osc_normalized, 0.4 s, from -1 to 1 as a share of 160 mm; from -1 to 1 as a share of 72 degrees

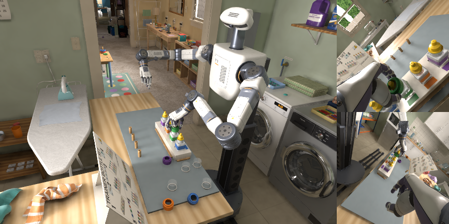R 450 -386 227, 0 1 -100, 0 100 1, 16, tips 15 25 124, 15 69 126, 6 43 74, -10 40 66, -22 39 59. L 412 42 137, 2 3 -100, -99 17 -1, 42, tips 15 -17 124, 24 -73 125, 6 -74 125, -11 -42 56, -22 -42 51. Base. Camera 850 1027 866, -32 -80 -50, -94 35 4

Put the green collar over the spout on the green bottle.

[0.000, 0.000, 0.000, 0.000, 0.000, 0.000, 0.68, 0.000, 0.000, 0.000, 0.000, 0.000, 0.000, 0.000, 0.000, 0.000, 0.000, 0.000, 0.000, 0.000, 0.000, 0.000, -0.003, 0.000, -0.031, 0.000, 0.000, 0.000, 0.44, 0.000, 0.000, 0.000, 0.000, 0.000, 0.000, 0.000, 0.000, 0.000, 0.000, 0.000, 0.000, 0.000, 0.000, 0.000, 0.000, 0.000, 0.000]
